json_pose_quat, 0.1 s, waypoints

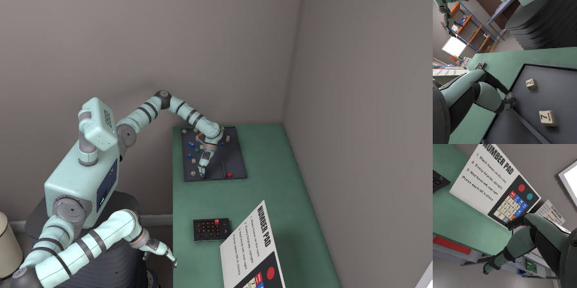R 420 -281 224, 0 0 -100, 100 0 0, 81, tips 13 -10 103, 18 89 104, 3 90 105. L 415 346 27, -1 -6 -100, 8 100 -6, 4, tips 13 -27 104, 13 -51 105, 5 -37 58. Camera 722 -985 1331, -14 76 -63, 98 21 3
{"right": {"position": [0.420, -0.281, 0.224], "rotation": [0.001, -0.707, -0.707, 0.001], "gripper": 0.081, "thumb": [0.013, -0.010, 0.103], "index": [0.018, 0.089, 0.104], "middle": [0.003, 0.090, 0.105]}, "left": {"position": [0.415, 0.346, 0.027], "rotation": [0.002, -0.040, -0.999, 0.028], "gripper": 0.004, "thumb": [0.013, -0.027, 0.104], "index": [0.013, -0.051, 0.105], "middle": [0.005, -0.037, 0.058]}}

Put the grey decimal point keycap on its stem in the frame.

{"right": {"position": [0.420, -0.282, 0.223]}, "left": {"position": [0.421, 0.316, 0.037], "rotation": [0.001, -0.040, -0.999, 0.028], "gripper": 0.000, "thumb": [0.013, -0.034, 0.102], "index": [0.014, -0.046, 0.104], "middle": [0.005, -0.037, 0.054]}}
